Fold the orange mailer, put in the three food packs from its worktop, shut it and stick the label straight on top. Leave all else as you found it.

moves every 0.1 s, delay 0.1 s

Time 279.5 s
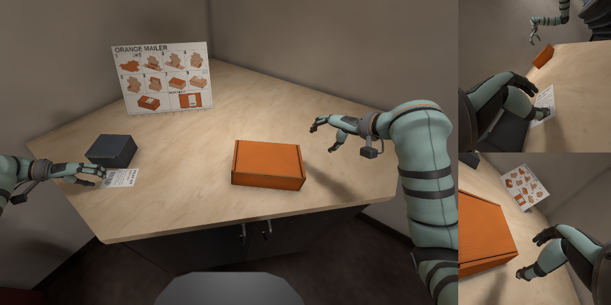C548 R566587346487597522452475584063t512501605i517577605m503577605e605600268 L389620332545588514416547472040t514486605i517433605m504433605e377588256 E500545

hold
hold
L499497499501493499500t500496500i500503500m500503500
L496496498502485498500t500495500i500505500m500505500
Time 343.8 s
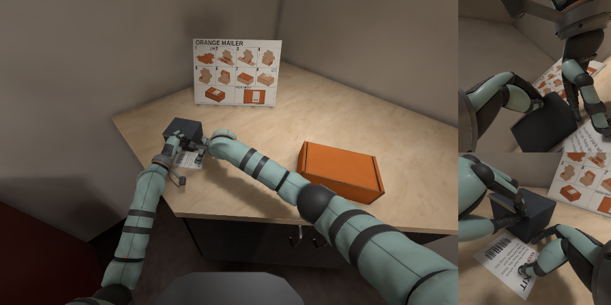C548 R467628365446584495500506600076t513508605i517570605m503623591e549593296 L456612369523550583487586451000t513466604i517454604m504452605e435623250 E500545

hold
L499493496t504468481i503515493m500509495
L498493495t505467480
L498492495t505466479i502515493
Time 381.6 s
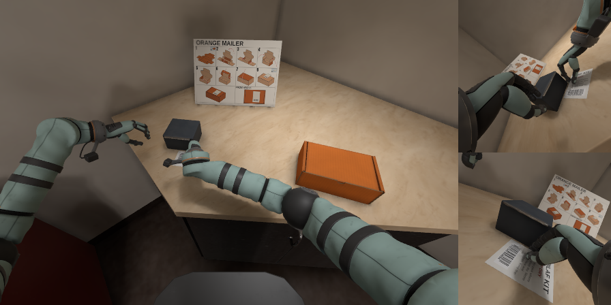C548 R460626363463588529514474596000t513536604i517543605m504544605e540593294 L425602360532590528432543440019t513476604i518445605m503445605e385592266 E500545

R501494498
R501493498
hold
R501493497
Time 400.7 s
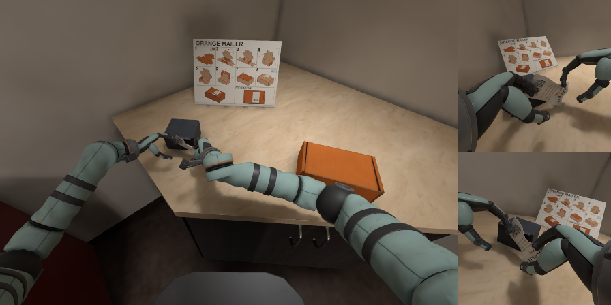C548 R467613354445579529509471595035t512514604i514560602m503564605e561593297 L447612358569572509481530406044t512489605i517432605m503432606e392601263 E500545

Ri501502502
Ri501503502
Ri501503501
Ri501502501
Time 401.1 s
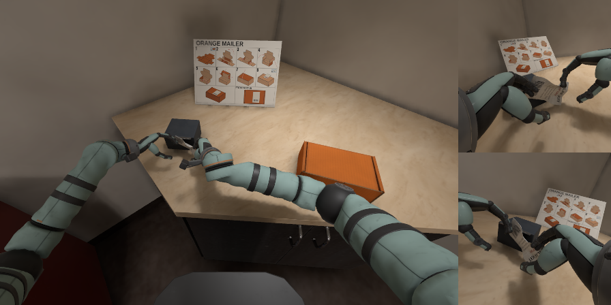C548 R468613354445579529509471595036t512514604i515562605m503564605e561593297 L448612358569572509481530406044t512489605i518432605m503432606e392601263 E500545

R501498498i501502500
hold
Ri501501500
Ri501501500
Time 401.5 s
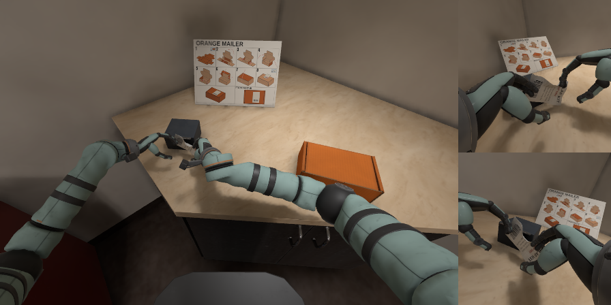C548 R468613354445579529509471595037t512514604i516564606m503564605e561593297 L447612358569572509481530406044t512489605i518432605m503432606e392601263 E500545

Ri502501500
hold
hold
hold
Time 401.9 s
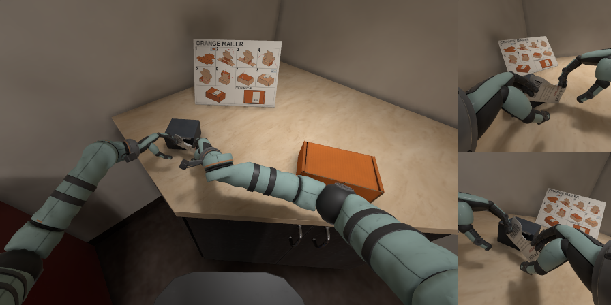C548 R468613354445579529509471595038t512515604i518565606m503564605e561593297 L447612358569572509481530406044t512489605i518432605m503432606e392601263 E500545

hold
hold
hold
L500499498
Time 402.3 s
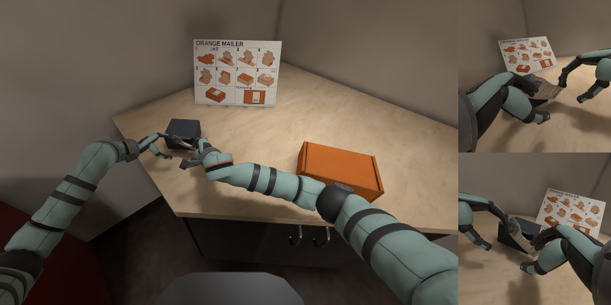C548 R468613354445579529509471595038t512515604i518566606m503564605e561593297 L447612358569572509481530406044t512489605i518432605m503432606e392601263 E500545

Ri499499499 L499499496
L499499495
L499499496
hold
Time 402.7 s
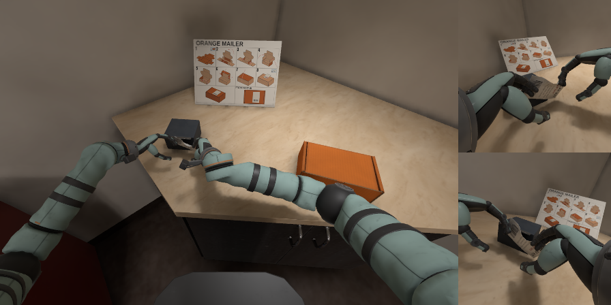C548 R468613354445579529509471595037t512514604i518565605m503564605e561593297 L447613357569572509481530406044t512489605i518432605m503432606e391601262 E500545

hold
Ri500500501
hold
Ri500500501
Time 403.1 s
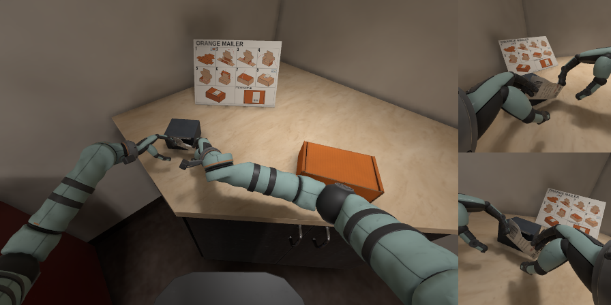C548 R468613354445579529509471595037t512514604i517565605m503564605e561593297 L447613356569572509481530406044t512489605i518432605m503432606e391601262 E500545

hold
L499497499
L493493500
L489490501
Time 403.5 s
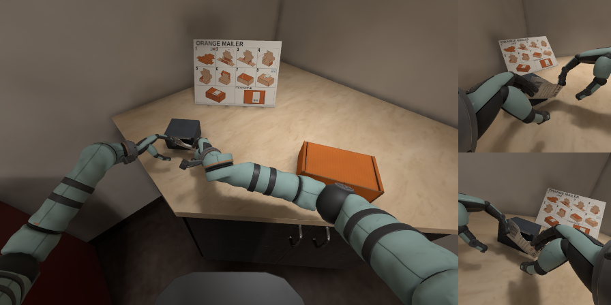C548 R468613354445579529509471595037t512514604i517565606m503564605e561593297 L446613356569572509481530406044t512489605i518432605m503432606e391601262 E500545

L488490501
Ri500500499 L489490500
L489489501
L493488503501501502500
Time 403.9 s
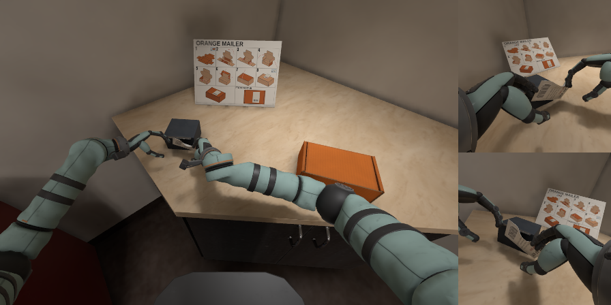C548 R468613354445579529509471595037t512514604i517565606m503564605e561593297 L441609357569572509481530406044t512489605i518432605m503432606e388598262 E500545

L500486505502503506500
Ri501501500 L507484507504504509500
L511483508505504511500
L512483508505504511500
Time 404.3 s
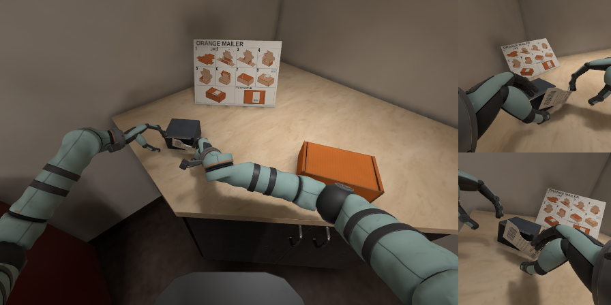C548 R468613354445579529509471595037t512514604i518565605m503564605e561593297 L440604360563577509476531408044t512489605i518432605m503432606e387594266 E500545

L513483507505505511500
L511486505503504509500
hold
Ri499500501 L502497500
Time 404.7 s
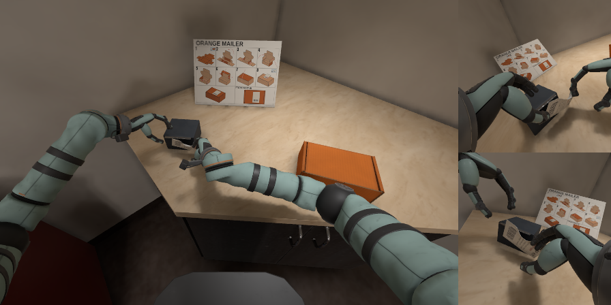C548 R468613354445579529509471595038t512514604i518565605m503564605e561593297 L444598363551585511465532412044t512489605i518432605m503432606e387589273 E500545

L501498499501500500500
hold
Ri500499500
L501498499
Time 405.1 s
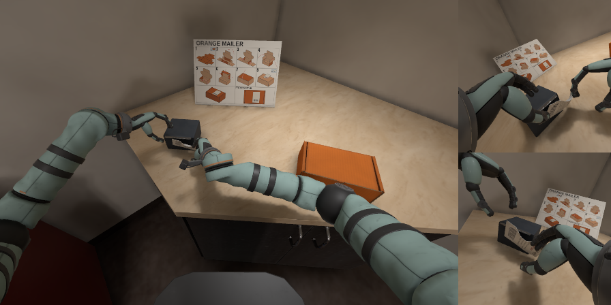C548 R468613354445579529509471595038t512514604i518566606m503564605e561593297 L444598364550586511464532412044t512489605i518432605m503432606e388588274 E500545

L503500498501498499500t500495500i500505500m500505500
L507505495503492497500t500490500m500510500
L509509493504489496500t500495500i500505500m500505500
L510509493504490495500t500496500i500505500m500506500e511523485
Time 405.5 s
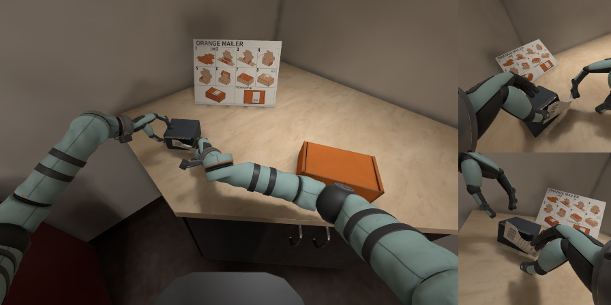C548 R468613354445579529509471595037t512514604i518565606m503564605e561593297 L445599363551584515470535411036t512485605i518436605m503437606e388591271 E500545

L510508496503492496500t500497500i500505500e513521489
Ri500499499 L510507499t501492498i500505499m500504499
L509508500501499500500t500499500i500501500m500501500
L508507501t501494499i500504499m500503499
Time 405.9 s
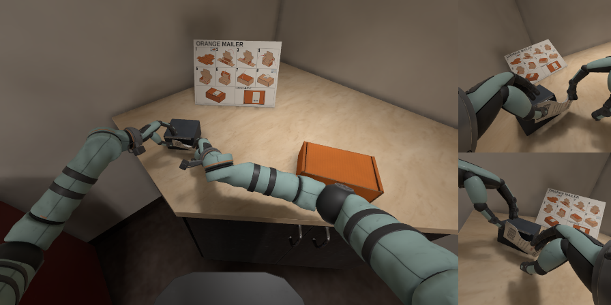C548 R468613354445579529509471595037t512514604i518564605m503564605e561593297 L449603362553581525482540410025t513479604i518442605m503442605e392599267 E500545

L507505501t501485496i499511497m501506498
Ri500501500 Lt500501500i500500501m500499500
Li500496501m500497501
Lt499509502
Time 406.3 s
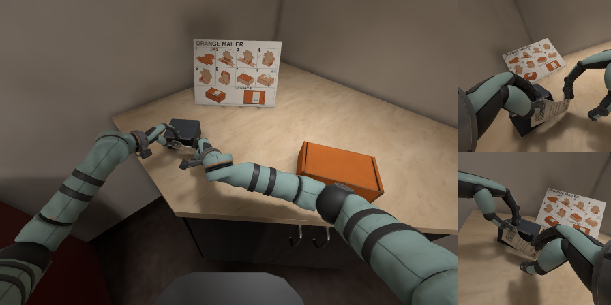C548 R468613354445579529509471595037t512514604i518564605m503564605e561593297 L452606363553581526482540410010t513470602i517448604m504446604e394601267 E500545

Ri500501501
Lt500499500i500502500m500503500
Lt500495500i500504500m500505500
Lm500505500
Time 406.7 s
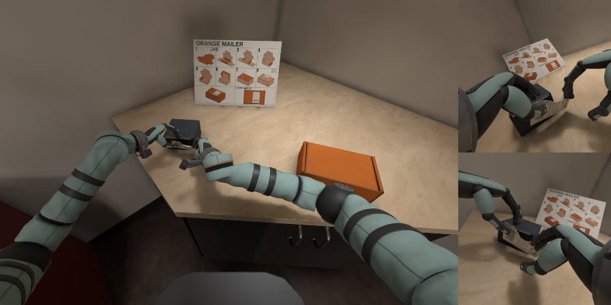C548 R468613354445579529509471595038t512514604i518566606m503564605e561593297 L452606363553581526482540410022t513478604i518443605m503443605e394601267 E500545

Li500504500m500505500
Lt500497500i500504500m500505500
Ri500499500 Lt500497500i500504500m500505500
Lt500497500i500504500m500505500
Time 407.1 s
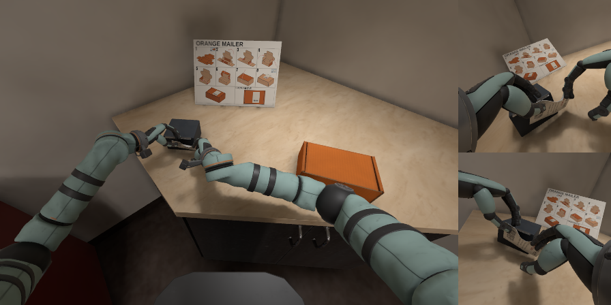C548 R468613354445579529509471595038t512514604i518565606m503564605e561593297 L452606363553581526482540410010t513473604i518449605m503451605e394601267 E500545

Lt500497500i500504500m500505500
Ri500500499 Lt500497500i500504500m500506499
Lt500497500i500505500
Lt500496500i500505500m500502500
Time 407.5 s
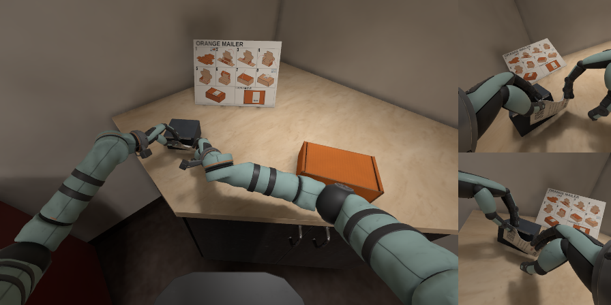C548 R468613354445579529509471595037t512514604i518565605m503564605e561593297 L452606363553581526482540410002t513470604i518453605m503456605e394601267 E500545

hold
Lt500499499i500502499
Lt501493497i499505498m500503498
Lt501487495i499508496m501505497
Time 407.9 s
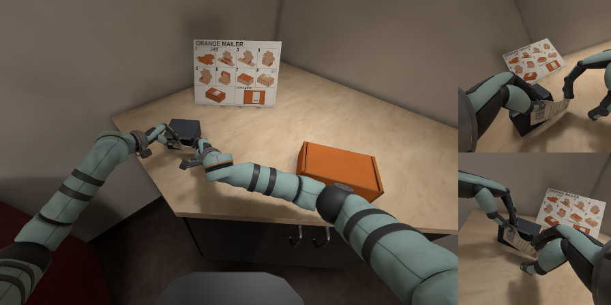C548 R468613354445579529509471595037t512514604i518565605m503564605e561593297 L452606363553581526482540410000t513468605i518457606m503457606e394601267 E500545

Ri500500501 Lt502485494i499509496m501506497
hold
hold
Lt501487495
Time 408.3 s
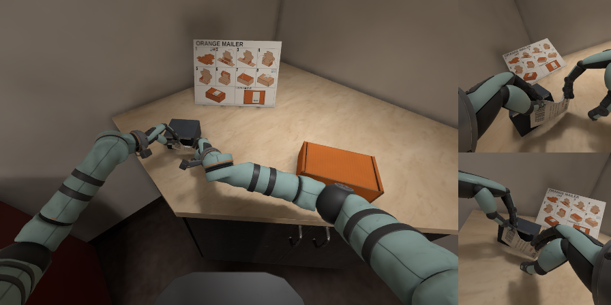C548 R468613354445579529509471595037t512514604i518565606m503564605e561593297 L452606363553581526482540410000t513466603i517458605m504459605e394601267 E500545

hold
hold
hold
hold
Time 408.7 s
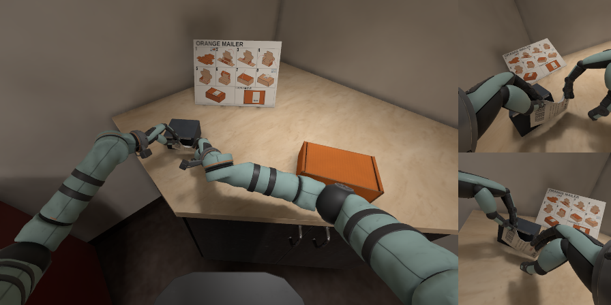C548 R468613354445579529509471595037t512514604i518565606m503564605e561593297 L452606363553581526482540410000t513466604i517458605m504459605e394601267 E500545

hold
hold
Ri500501499
hold
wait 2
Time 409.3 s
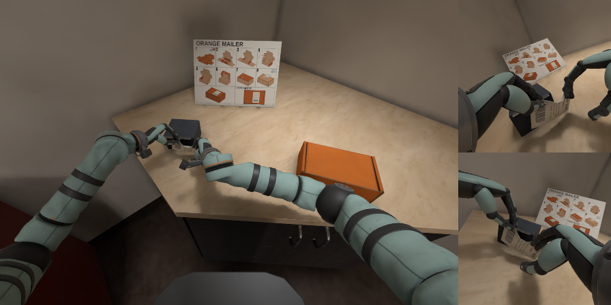C548 R468613354445579529509471595038t512514604i518565605m503564605e561593297 L452606363553581526482540410000t513466604i517458605m504459605e394601267 E500545

R503499499
R504499498
R505499498
R505500498i500499501 Lm500506496
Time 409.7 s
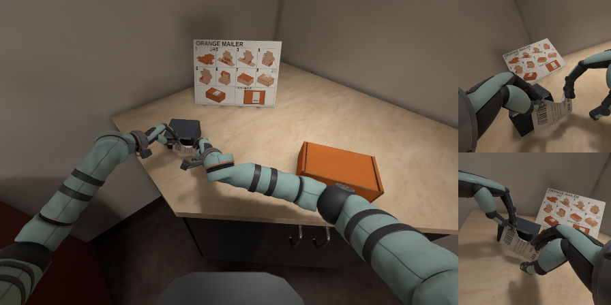C548 R468613354445579529509471595038t512514604i518566605m503564605e561593297 L452606363553581526482540410000t513466604i517458605m504458605e394601267 E500545

hold
hold
Ri500498500
R501498499
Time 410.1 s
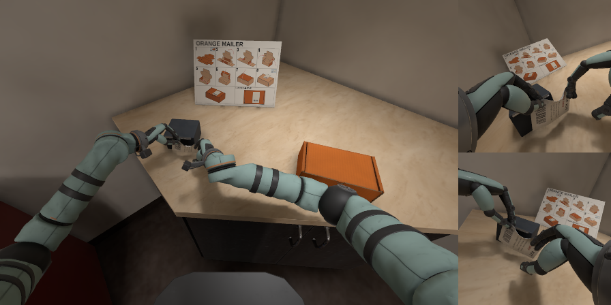C548 R469614354445579529509471595037t512514604i518565606m503564605e562594297 L452606363553581526482540410000t513466604i517458605m504459604e394601267 E500545

R502498499
R503499498
R505499497
R506499496
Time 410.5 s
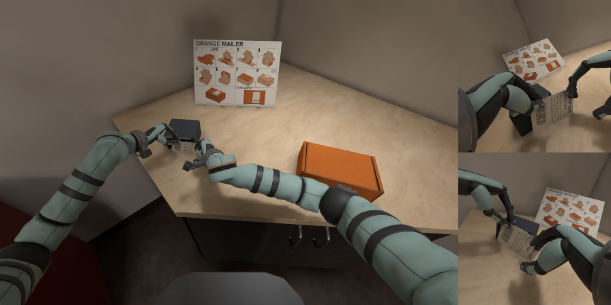C548 R470614354445579529509471595037t512514604i518564606m503564605e563594296 L452606363553581526482540410000t513466604i517458605m504459604e394601267 E500545

R505499497
R503499498
hold
hold
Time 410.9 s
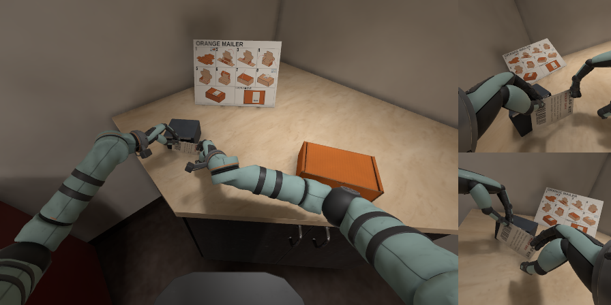C548 R471614353445579529509471595037t512514604i518564606m503564605e564594296 L452606363553581526482540410000t513466604i517458605m504459604e394601267 E500545

R516490490e516499499 L498491495
R530480481e530499495 L496485492499500498500
R532476478500500501500e531499494 L496488493498501492500
R527476482500500502500 L497495495497503486500
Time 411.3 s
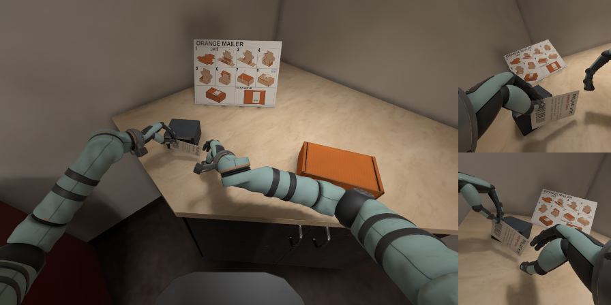C548 R479609348445578529509471595037t512514604i518564606m503564605e571595295 L450603361556579525483540410000t513466604i517458605m504459604e392600266 E500545

R515481492498498508500 L496500497495503483500
R502485502497496514500 L495501499495503482500
R494487508498495516500 L495502499495503482500
R492488510498495516500 L496502498495503482500
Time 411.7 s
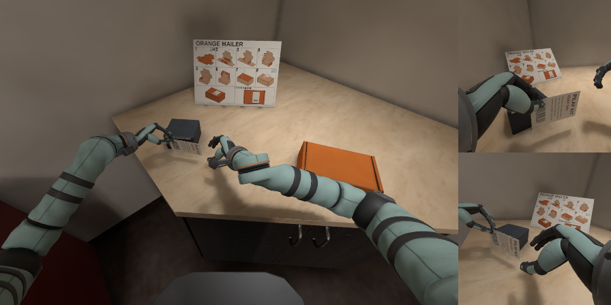C548 R483601346433570524509476597037t512514604i518564606m503564605e580594293 L449602360575564517489537408000t513466604i517458605m504459604e391600264 E500545

R492487510497496516500 L496501497496502482500
R492487510497496517500e499498501 L496501496496502483500
R491487510498496517500 L497502496495503483500
R492488509498496515500 L497503497495503483500
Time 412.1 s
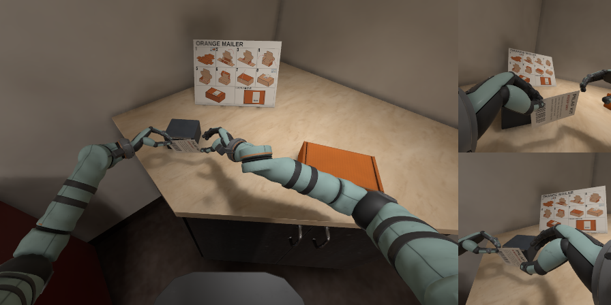C548 R478595351416552516508482598037t512514604i518564606m503564605e580594293 L447603359590542510495533406000t513466604i517458605m504459604e395605262 E500545

R495492505499497510500 L497503497496503483500
R499496501 L497502497496503483500
L497502497495503482500
L498501497495502484500
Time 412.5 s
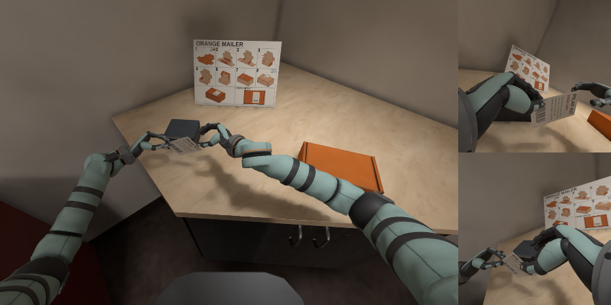C548 R476593353410542513507484599037t512514604i518564606m503564605e579594293 L445604358599516503498527404000t513466604i517458605m504459604e401609262 E500545

L499500498498501491500
hold
L501498499500500499500
hold
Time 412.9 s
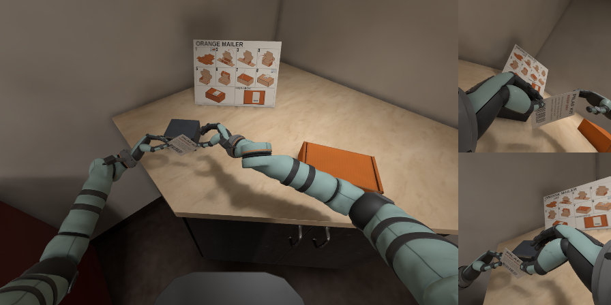C548 R476593353410542513507484599037t512514604i518564606m503564605e579594293 L445604358600505501500524403000t513466604i517458605m504459604e405611262 E500545

hold
hold
R500499499
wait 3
R495500495505502499500t500505500i500494500m500495500
R489501492509503498500
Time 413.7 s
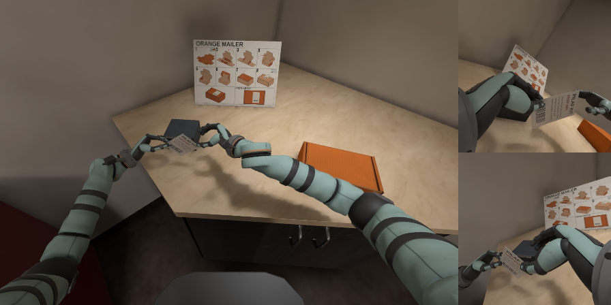C548 R476593353410542513507484599037t512514604i518564606m503564605e579594293 L445604358600504501500524403000t513466604i517458605m504459604e405611262 E500545

R485504496508503498500t500505500i500494500m500495500
R483506501506502499500t500504500i500494500m500495500
R485506502t500504500i500494500m500495500 L501499499
R489504501t500504500i500494500m500495500e489500503
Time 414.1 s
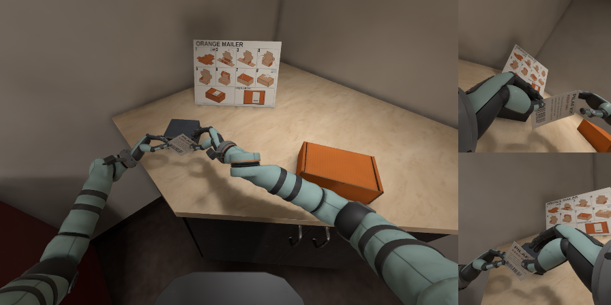C548 R470595352412542521510473596025t512520605i518556606m503558605e571601289 L445604358600504501500524403000t513466604i517458605m504459604e405611262 E500545

R495501500t500505500i500494500m500495500e495498503
R500500500500500500500t500505500i500494500m500495500 Li500507497
Rt500505500i500493499m500495500
Rt500505500i500493499m500495500
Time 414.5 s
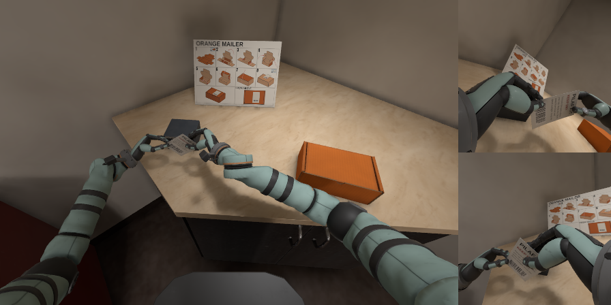C548 R466597353412542522510472596011t513526605i518548606m503551605e568601290 L445604358600504501500524403000t513466604i518458605m504459604e405611262 E500545

R501498498t500505500m500495500
Rt500505500i500497500m500495500
R501498499t500505500m500495500
Rt500505500
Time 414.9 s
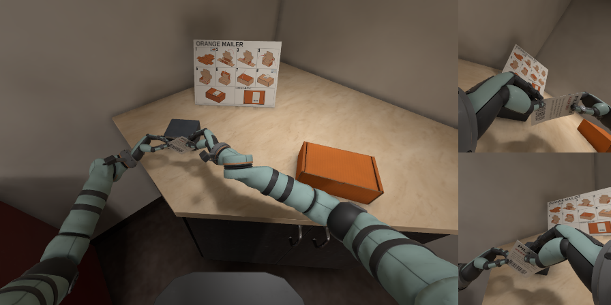C548 R466597353412543522510472596001t513531605i518543605m503545605e568601290 L445605358600504501500524403000t513466604i518458605m504459604e405611262 E500545

Rt500504498i500498499m500499499
Rt501509496i499493497m500498498
Rt502515493i498489495m500496497
Rt502515494
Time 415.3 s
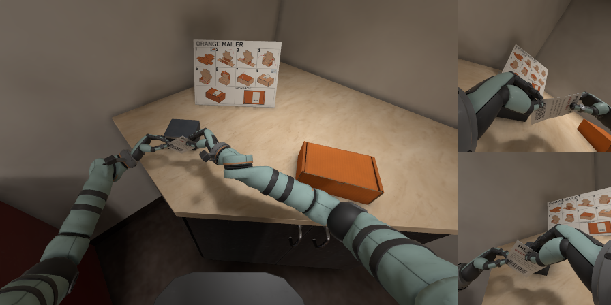C548 R466597353412543522510472596000t513533604i518542605m503543605e568601290 L445604358600504501500524403000t513466604i518458605m504459604e405611262 E500545

hold
Ri501489496m501496498
hold
hold
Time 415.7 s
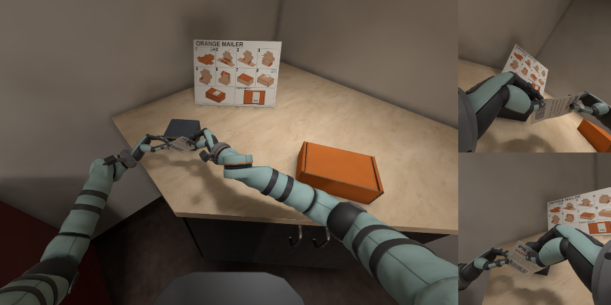C548 R466597353412542522510472596000t512534604i516542605m503543604e568601290 L445605358600504501500524403000t513466604i518458605m504459604e405611262 E500545

hold
R502498499
hold
hold
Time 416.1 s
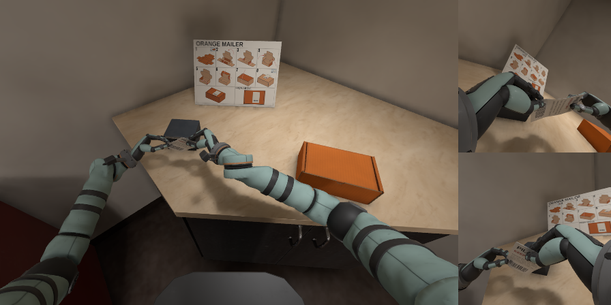C548 R466597353412543522510472596000t513533604i518540605m504543605e568601290 L445604358600504501500524403000t513466604i518458605m504459604e405611262 E500545

Lt501490496i499505498m500505497
Lt500497499i500502499m500502499
Lt500501500i500499500m500499500
Lt500501500i500499500m500498500
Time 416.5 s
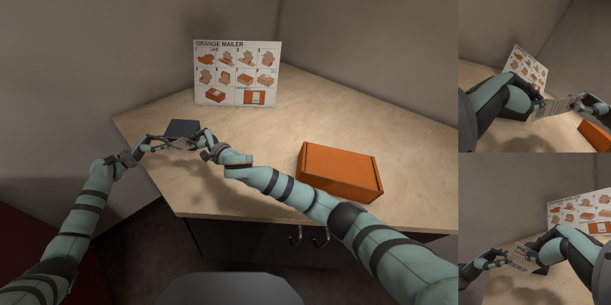C548 R466597353412543522510472596000t513533604i518540605m504543605e568601290 L445604358600504501500524403000t514467604i518457605m504459604e405611262 E500545

Lt500502500i500498500m500498500
Lt500502500i500498500m500497500
Lt500506500i500492500m500493500
Lt499512501i500485500m500486501
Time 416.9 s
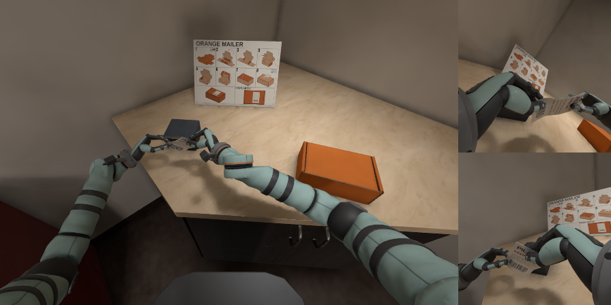C548 R467597353412542522510472596000t513533604i518540605m504543605e568601290 L445605358600504501500524403001t514469604i518455605m504456605e405611262 E500545

Lt499512501i500481499m500486501
Li499484498
Li498489499m500495500
hold
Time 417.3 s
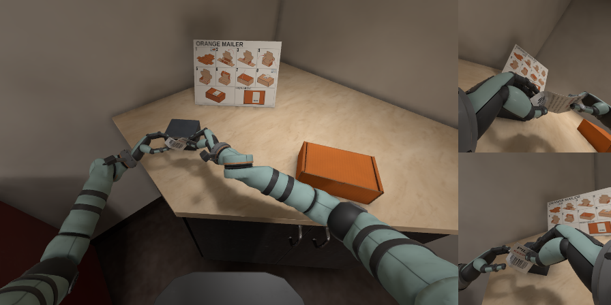C548 R466597353412542522510472596000t513533604i518540605m504544605e568601290 L445605358600504501500524403029t513481605i518437604m504442605e405611262 E500545

Li499499501
Li501506501
Li501507501
Li501506501
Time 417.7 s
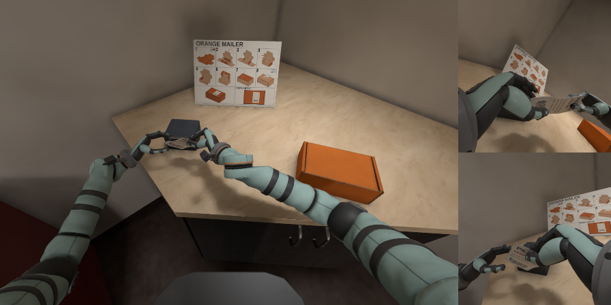C548 R467597353412543522510472596000t513533604i518540605m504544605e568601290 L445604358600504501500524403033t512482605i517433605m504439605e405611262 E500545

hold
L499498499
L498498499
hold
